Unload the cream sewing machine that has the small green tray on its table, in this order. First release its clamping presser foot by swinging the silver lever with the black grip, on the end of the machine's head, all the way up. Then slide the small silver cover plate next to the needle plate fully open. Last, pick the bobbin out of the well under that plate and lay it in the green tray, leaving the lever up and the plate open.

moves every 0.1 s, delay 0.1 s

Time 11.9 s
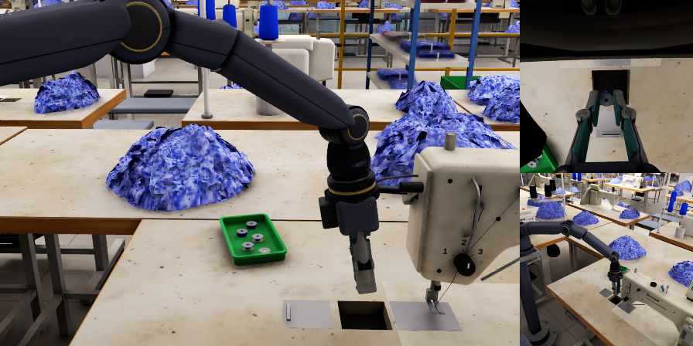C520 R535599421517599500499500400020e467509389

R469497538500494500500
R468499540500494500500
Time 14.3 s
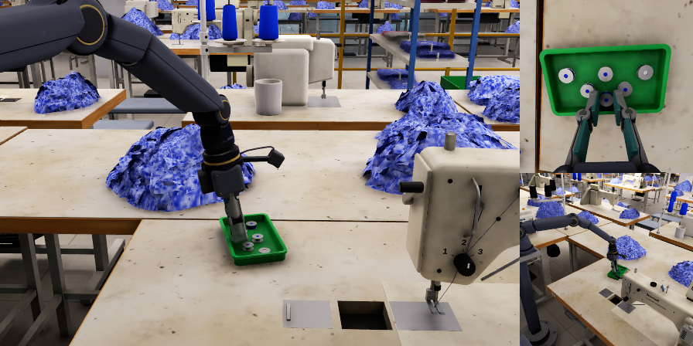C520 R488608472517598504522500402022e442512418

hold
hold
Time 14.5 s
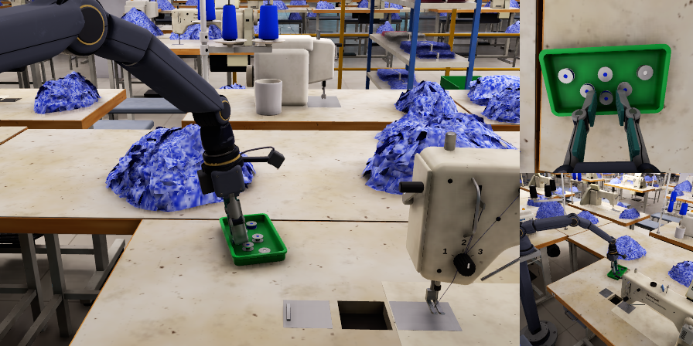C520 R488608472517598504522500402028e442512418

hold
R500487500
R500472500500500500518
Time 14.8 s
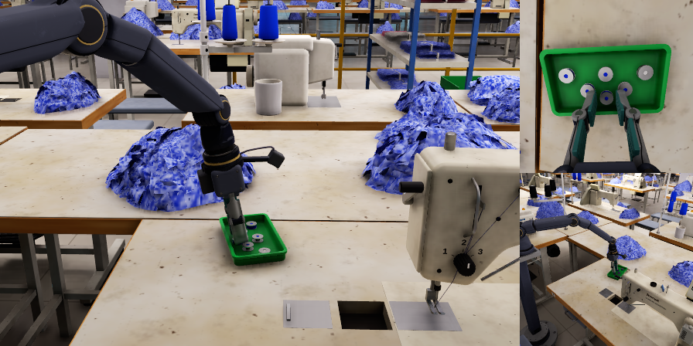C520 R488608472517598504522500402028e442512418

R500463500e501474493
R500461500500500500530
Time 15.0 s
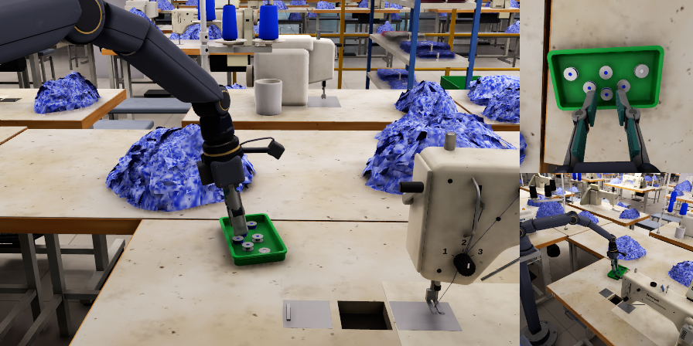C520 R488601472517598504522500402028e442508417

R501464500
R500472500
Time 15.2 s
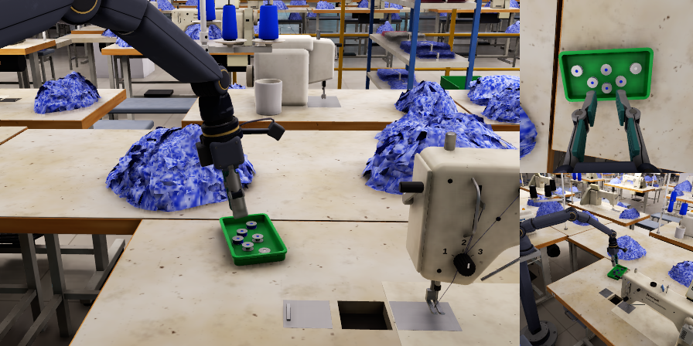C520 R489593472517598504522500402030e442501415

R500485499499500501500
R500496500
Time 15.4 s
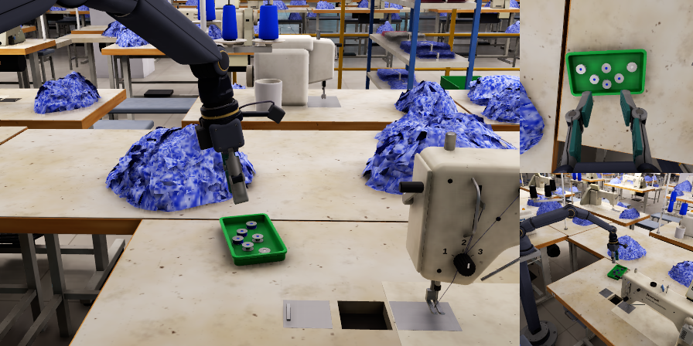C520 R489586472517598504522500402045e441497414

hold
hold
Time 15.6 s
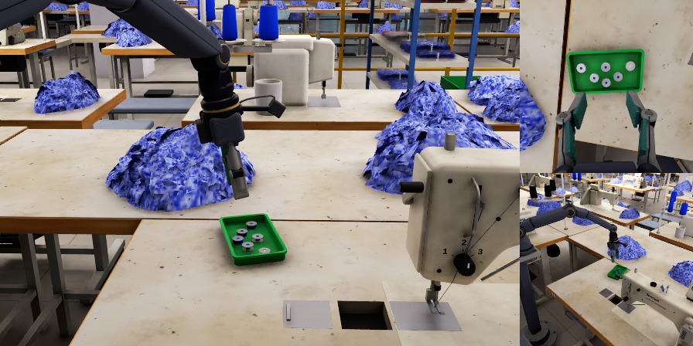C520 R489585472517599504522500402058e441497414

hold
R500500500
